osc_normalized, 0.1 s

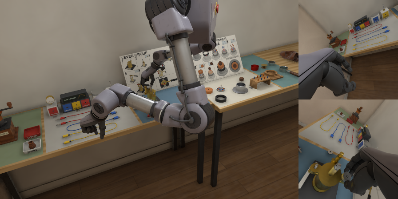R 350 -387 886, -1 0 -100, 89 45 -1, 14, tips 7 32 123, 22 61 124, 5 60 124, -11 40 61, -27 38 55. L 330 299 1030, 0 0 -100, -94 34 0, 14, tips 15 -26 124, 22 -66 126, 5 -44 74, -11 -40 66, -27 -38 59. Base. Camera -176 995 1669, 31 -80 -51, -95 -31 -8

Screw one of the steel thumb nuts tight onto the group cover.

[0.002, -0.002, 0.001, 0.000, -0.001, -0.274, 0.99, 0.004, -0.023, 0.016, 0.000, 0.017, 0.007, 0.000, 0.020, 0.016, 0.000, 0.003, -0.010, 0.000, 0.000, 0.000, 0.000, 0.000, 0.000, 0.000, 0.000, 0.000, 0.71, 0.000, 0.000, 0.000, 0.000, 0.000, 0.000, 0.000, 0.000, 0.000, 0.000, 0.000, 0.000, 0.000, 0.000, 0.000, 0.000, 0.000, 0.000]
